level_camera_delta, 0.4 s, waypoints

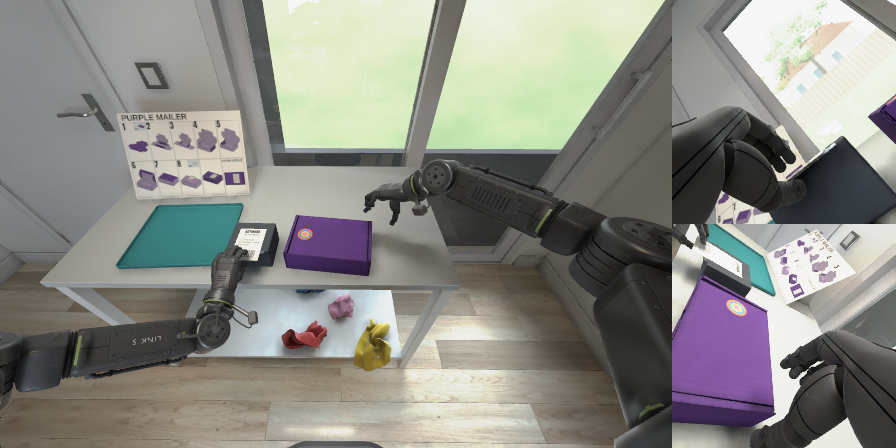R 118 465 496, -11 99 6, -82 -13 55, 63, tips 12 2 105, 18 80 107, 4 76 105, -11 74 102, -24 79 90. L -243 537 406, 2 53 85, -1 85 -53, 16, tips 13 -24 104, 18 -53 105, 4 -53 105, -11 -49 103, -23 -51 91. Base. Head 0 45. Camera 1418, 0 71 70, 100 0 0

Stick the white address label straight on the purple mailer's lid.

R498499505502501500494t500505500i500507498m500492500r500492500l500491501 L501495499500500500488t499494500i500507500m499508500r500506500l500507500 B500500500 E500500
